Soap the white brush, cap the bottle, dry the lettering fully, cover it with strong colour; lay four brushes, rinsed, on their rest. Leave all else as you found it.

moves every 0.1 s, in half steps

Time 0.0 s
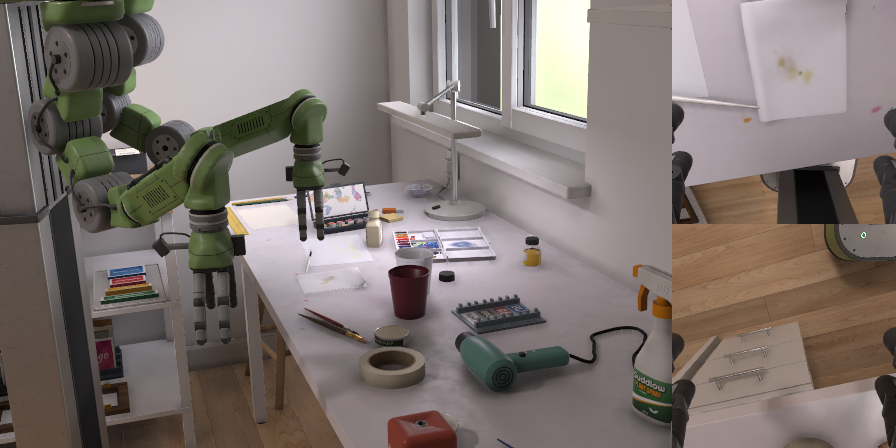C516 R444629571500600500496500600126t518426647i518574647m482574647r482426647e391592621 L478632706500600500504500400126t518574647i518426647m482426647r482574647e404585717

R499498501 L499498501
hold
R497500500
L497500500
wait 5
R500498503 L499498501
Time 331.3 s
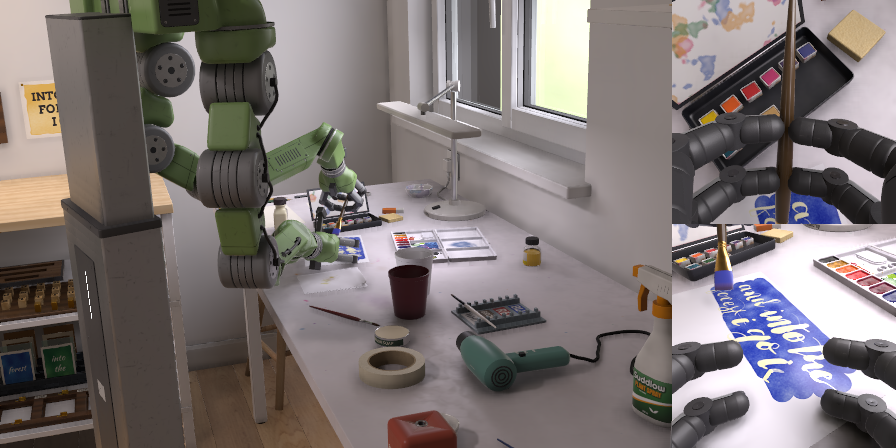C516 R492658742541536584590500456046t518469631i518531631m482531631r482469631e453621616 L498645796517579559595503470002t517509631i518492631m482491630r482510630e422607719

L501500530
L501500524
L501502516
L500500508
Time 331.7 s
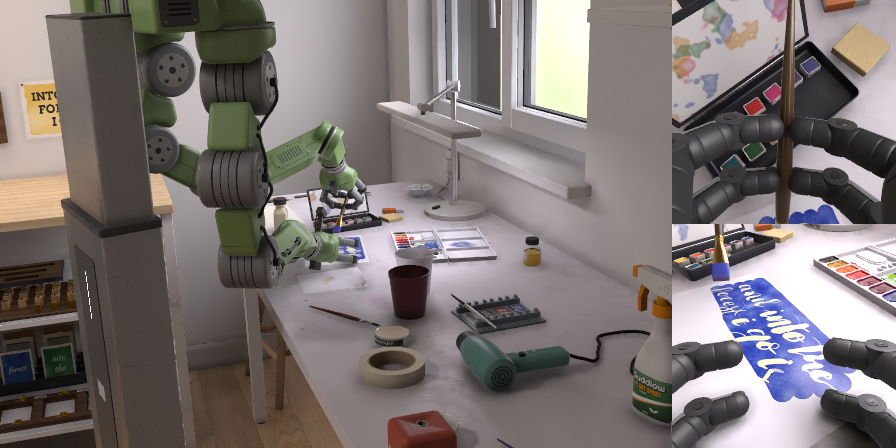C516 R492658742541536584590500456046t518469631i518531631m482531631r482469631e453621616 L498644800517579559595503470002t518509631i518492631m482491630r482510630e424607721

hold
hold
hold
L499496467500498500500
L497494429
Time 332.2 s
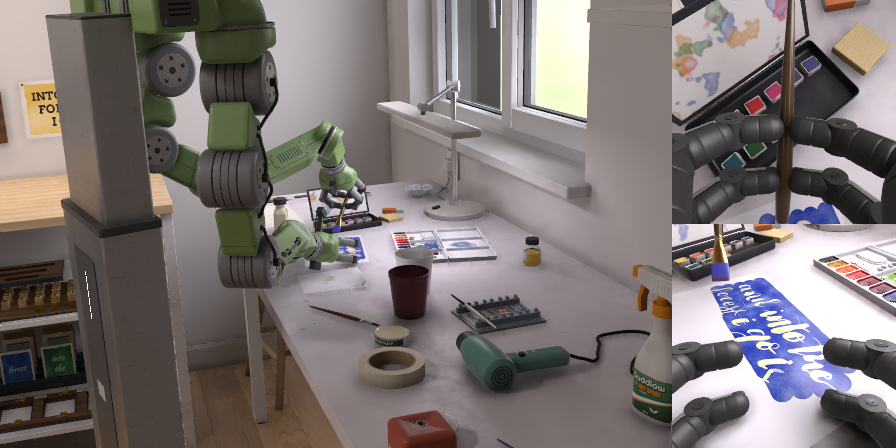C516 R492658742541536584590500456046t518469631i518531631m482531630r482469630e453621616 L498644797516579559595503470002t518509631i518492631m482491630r482510630e423607720

L495502401
L495510390499500501500
L495514395
L496516417
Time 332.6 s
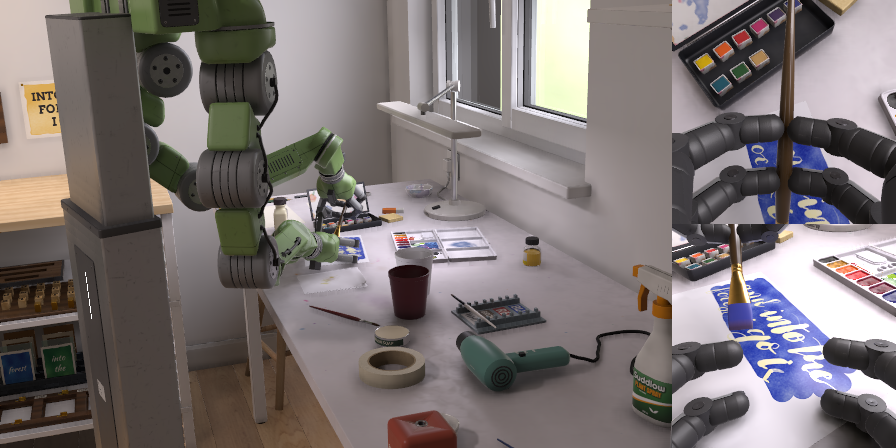C516 R492658742541536584590500456046t518469631i518531631m482531631r482469631e453621616 L496645775516579560595503470002t518509631i518492631m482491630r482510630e415608712

L497526452
Rm500507503 L500532483
L500526500
L501514504
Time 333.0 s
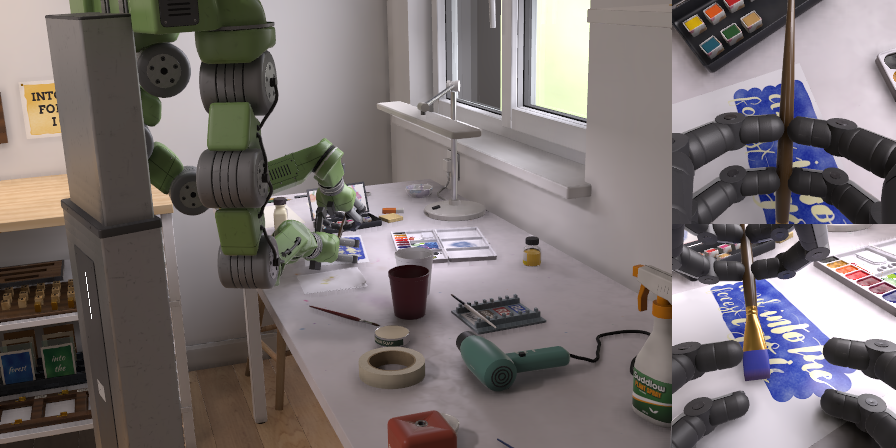C516 R492658742541536584590500456046t518469631i518531631m482531631r482469631e453621616 L496650768516579559595503470002t518509631i518492631m482491630r482510630e413610710

L500508511
L499504521
L499502535i499528477m499529476
L497502548
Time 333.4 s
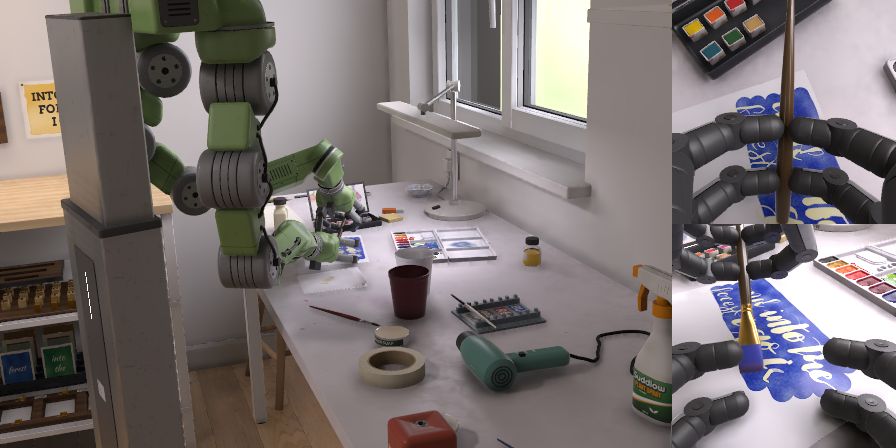C516 R492658742541536584590500456046t518469631i518531631m482531631r482469631e453621616 L496651772516579559595503470002t518509631i518492631m482491630r482510630e414610711

L497502554
L497502554
L497500554t501480481i499528477m499529476r499471477
L497502554
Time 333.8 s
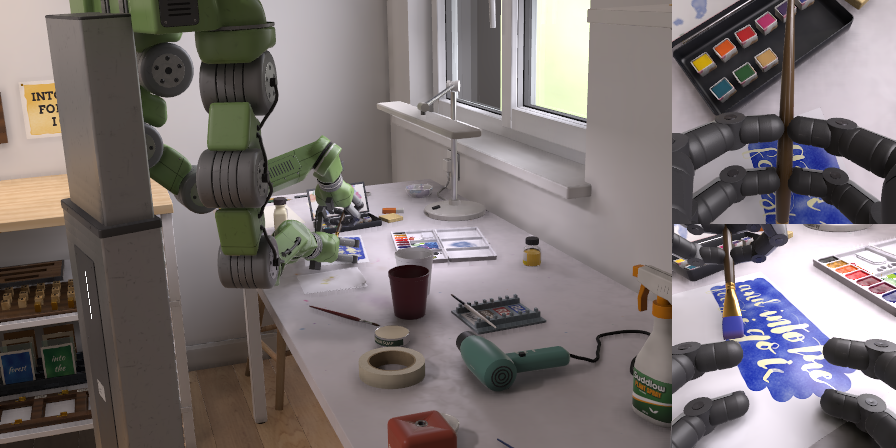C516 R492658742541536584590500456046t518469631i518531631m482531631r482469631e453621616 L495651783516579559595503470002t518509631i518492631m482491630r482510630e417610714

L498502555
L497502554
L497502554t498480483i499529477m499529476r499470477
L496502555503500500500
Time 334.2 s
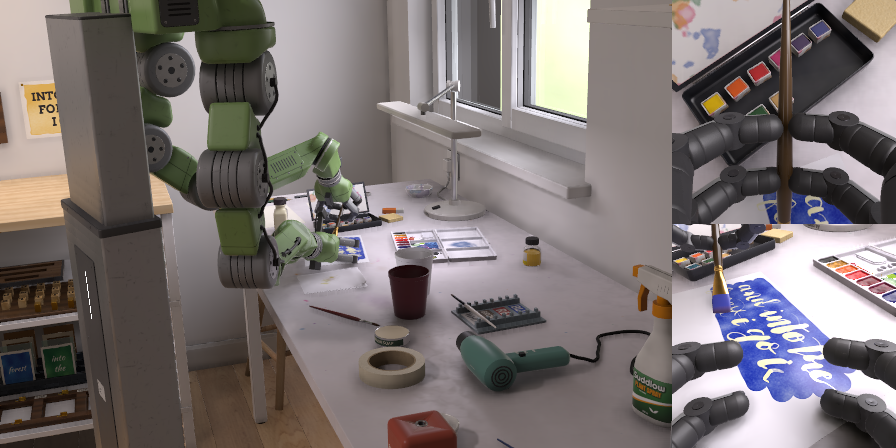C516 R492658742541536584590500456046t518469631i518531631m482531631r482469631e453621616 L494651795516579559595503470003t520510630i518491632m482491630r482510630e420609718

L497502554
L497502551
L497502540
L499500527
